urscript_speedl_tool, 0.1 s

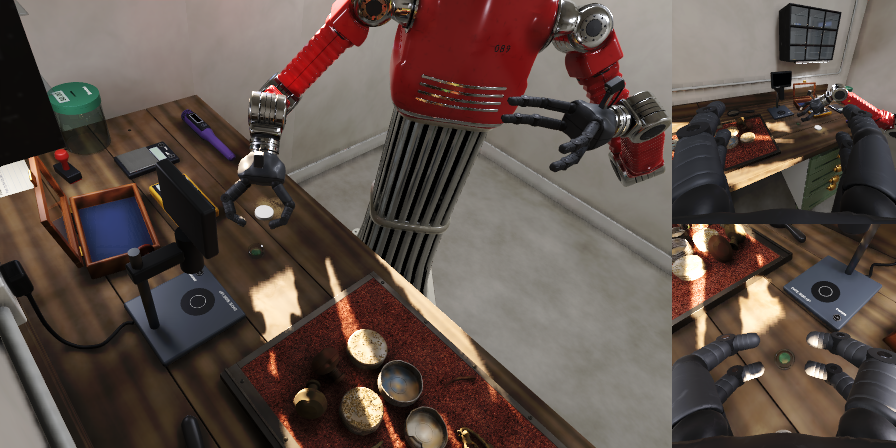R -71 649 612, 0 66 -75, -100 0 -1, 46, tips 18 -31 131, 18 30 131, -18 31 131, -18 -31 131. L 403 392 659, -95 7 -29, -29 2 96, 126, tips 18 74 147, 18 -74 147, -18 -74 147, -18 74 147. Camera 706, 10 71 70, 99 -13 0

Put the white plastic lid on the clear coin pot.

speedl(in_tool([-0.139, -0.006, -0.152, -0.17, 0.17, 0.14]), a=5) # right
rq_move(158) # right
set_thumb([0.000, 0.000, -0.010]) # right
set_index([0.000, 0.000, 0.000]) # right
set_middle([0.000, 0.000, 0.000]) # right
set_ring([0.000, 0.000, 0.000]) # right
speedl(in_tool([0.000, -0.001, 0.000, 0.00, 0.00, 0.00]), a=5) # left
rq_move(0) # left
set_thumb([0.000, 0.000, 0.000]) # left
set_index([0.000, 0.000, 0.000]) # left
set_middle([0.000, 0.000, 0.000]) # left
set_ring([0.000, 0.000, 0.000]) # left
